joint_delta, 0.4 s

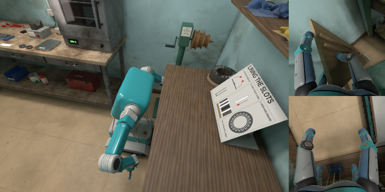R joints -26 91 -26 127 52 -46 17, 103 -470 358, -25 1 -97, 86 45 -22, 126, tips 0 -73 123, 72 0 123, 0 72 123, -72 0 123. L joints 45 37 4 76 28 -54 89, 718 464 500, 77 6 -64, 0 -99 -10, 3, tips 0 5 122, 75 0 122, 0 -12 122, -88 0 115. Torso joints 94. Base. Camera 271 -837 1605, -11 70 -71, 98 19 3

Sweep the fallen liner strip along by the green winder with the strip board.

R500501500501500500501500t500500500i500500500m500500500r500500500 L500499501499500505499497t500478482i500500500m500535470r504500503 B500500500
